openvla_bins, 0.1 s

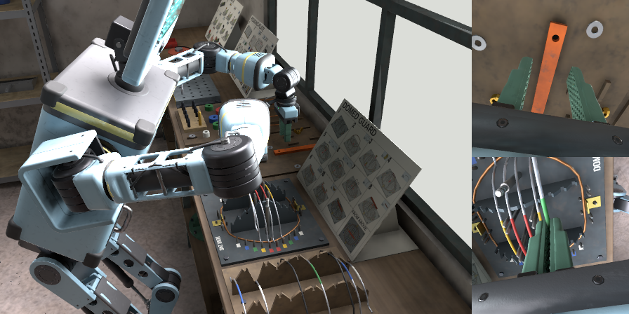R 26 69 1252, 4 86 52, -97 16 -18, 3. L 172 -77 1641, 3 85 52, -23 -50 84, 40. Base. Camera 868, -4 -85 -52

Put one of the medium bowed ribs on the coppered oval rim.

126 132 142 128 128 128 0 128 128 128 128 128 128 92 128 128 128
